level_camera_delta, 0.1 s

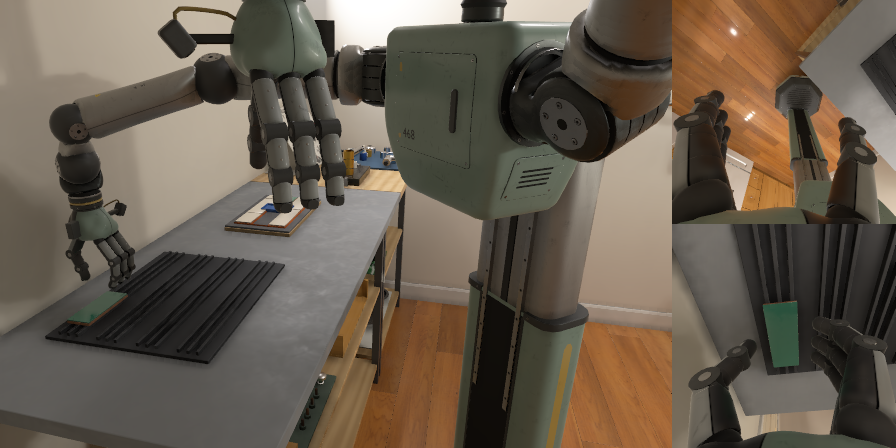R -482 453 926, 4 100 -1, 97 -4 -24, 64, tips 0 -42 145, 23 40 147, 0 40 147, -23 40 147. L -52 114 457, 0 100 0, -42 0 91, 126, tips 0 76 145, 23 -74 147, 0 -74 147, -23 -74 147. Base. Camera 537, 0 35 94, 100 0 0

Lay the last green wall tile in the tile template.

R491509478500500501501t500500500i500501500m500501500r500501500 L500500499500500500500 B500500500
